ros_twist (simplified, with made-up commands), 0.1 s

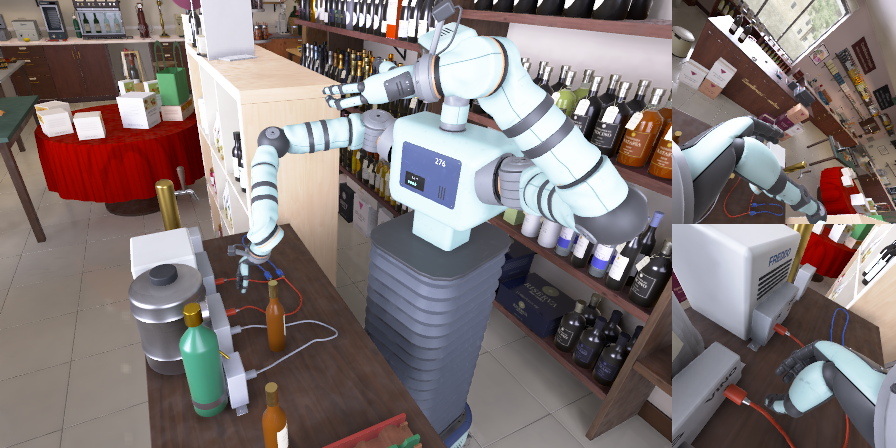R 514 -239 99, 39 19 -90, -26 -92 -30, 26, tips 12 20 104, 18 59 106, 3 59 105. L 428 94 697, -17 -99 -4, -90 14 42, 81, tips 13 10 103, 18 -89 104, 3 -89 105. Base. Camera 880 605 822, -55 -67 -50, -78 63 2

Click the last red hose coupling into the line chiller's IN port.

right_twist: {linear: {x: 0.007, y: 0.077, z: -0.022}, angular: {x: 0.13, y: -0.01, z: 0.06}}
right_gripper: {position: 0.026}
right_thumb: {thumb_x: 0.000, thumb_y: 0.000, thumb_z: 0.000}
right_index: {index_x: 0.000, index_y: 0.000, index_z: 0.000}
right_middle: {middle_x: 0.000, middle_y: 0.000, middle_z: 0.000}
left_twist: {linear: {x: -0.003, y: 0.001, z: 0.001}, angular: {x: 0.00, y: 0.00, z: 0.00}}
left_gripper: {position: 0.081}
left_thumb: {thumb_x: 0.000, thumb_y: 0.000, thumb_z: 0.000}
left_index: {index_x: 0.000, index_y: 0.000, index_z: 0.000}
left_middle: {middle_x: 0.000, middle_y: 0.000, middle_z: 0.000}
cmd_vel: {linear: {x: 0.000, y: 0.000}, angular: {z: 0.00}}
